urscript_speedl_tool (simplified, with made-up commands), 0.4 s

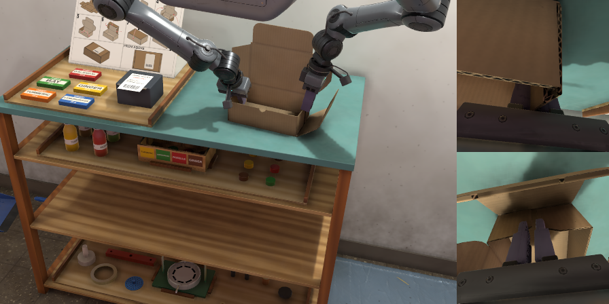R 261 786 1461, -16 98 7, -38 0 -92, 12. L 57 826 1560, 22 82 52, -92 0 38, 13. Base. Camera 860, 1 55 83, 100 -2 0

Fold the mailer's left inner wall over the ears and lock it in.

right: speedl(in_tool([0.000, 0.000, 0.000, 0.00, 0.00, 0.00]), a=5)
right: rq_move(219)
left: speedl(in_tool([0.000, 0.000, 0.000, 0.00, 0.00, 0.00]), a=5)
left: rq_move(255)
set_base([0.000, 0.000, 0.000])
